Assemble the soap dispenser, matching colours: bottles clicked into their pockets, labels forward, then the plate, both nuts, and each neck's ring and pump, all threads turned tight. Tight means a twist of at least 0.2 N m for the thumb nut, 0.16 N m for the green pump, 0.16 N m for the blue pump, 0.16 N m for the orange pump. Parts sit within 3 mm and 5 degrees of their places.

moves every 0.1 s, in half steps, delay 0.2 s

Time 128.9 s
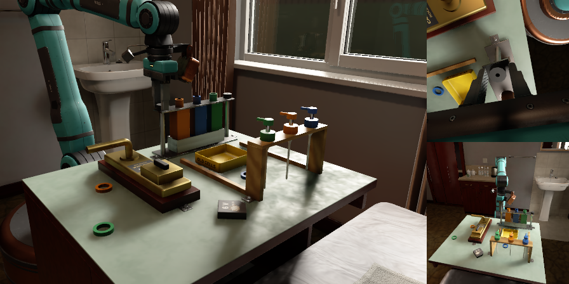C519 R463562495500600499426501567035

R498500501501360502500
R498498501500360500500
R500498500500360500500
R500498502500384500500
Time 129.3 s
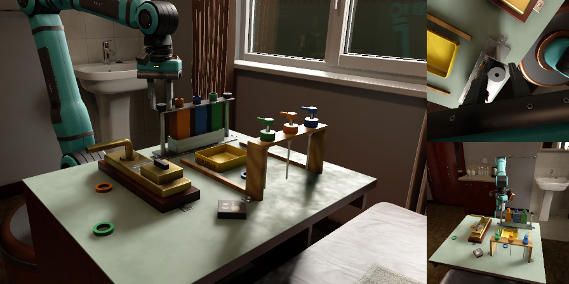C519 R463562495500600500400500492035

R499498502500428500500
R499498502500468500500
hold
R499498502500498500465
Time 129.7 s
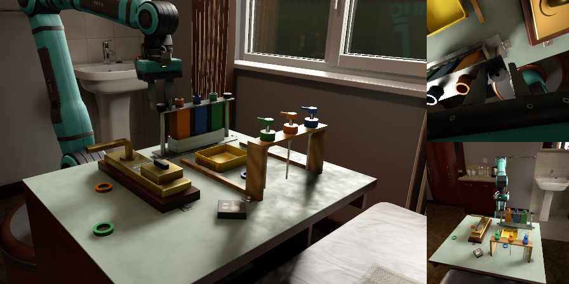C519 R463562495501600500417500444035

hold
hold
hold
R497498500500526500500
R497498500500568500500
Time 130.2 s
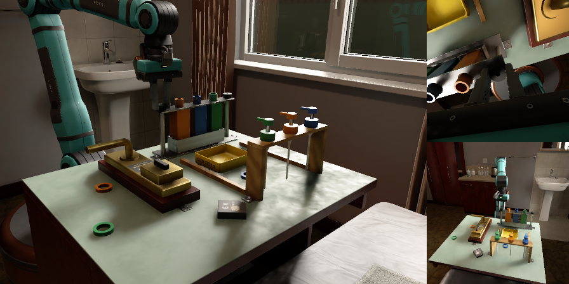C519 R463562495501600500418501443025

R497498501499608502500
R497498501499632502500
R497498501499640502500
R498498500500640502500
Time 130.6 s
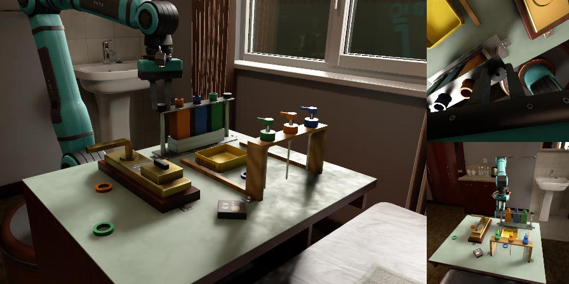C519 R463562495501600500402501479025

R496498500500640502500
R496498501500640500500
R496498500500642500500
R496498501501642502500
